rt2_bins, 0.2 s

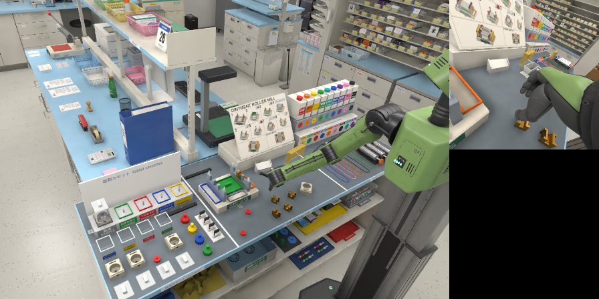R 250 -498 94, -1 -26 -97, -87 -47 14, 40, tips 15 19 124, 24 75 126, 6 75 125, -10 40 66. Base. Camera 1088 476 1209, -39 -71 -58, -89 45 5

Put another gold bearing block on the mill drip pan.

0 122 145 118 134 120 138 147 128 128 128 128 128 128 128 128 128 128 128 128 128 128 128
